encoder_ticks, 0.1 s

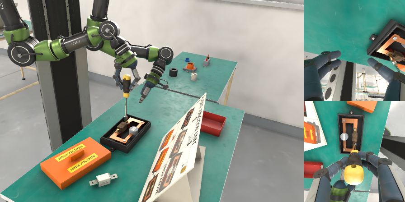R joints -65 4 108 -15 -74 -160, 301 188 229, 1 0 -100, -72 -69 -1, 22, tips 0 -21 145, 12 16 146, -12 20 145. L joints 56 -20 107 40 -109 100, 217 311 102, -26 -31 -91, 78 -63 0, 60, tips 0 39 137, 12 -38 139, -12 -38 139. Torso joints 838. Base. Camera 1154 -188 685, -75 44 -49, 48 87 6
1307,2095,3278,1882,1202,232,22,0,-21,145,12,16,146,-12,20,145,2684,1820,3262,2506,810,3182,60,0,39,137,12,-38,139,-12,-38,139,838,0,0,2048

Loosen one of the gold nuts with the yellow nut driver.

1254,2144,3221,1659,1036,596,7,0,5,134,12,-5,137,-12,-5,134,2684,1820,3262,2506,810,3181,59,0,39,137,12,-38,139,-12,-38,139,838,0,0,2048
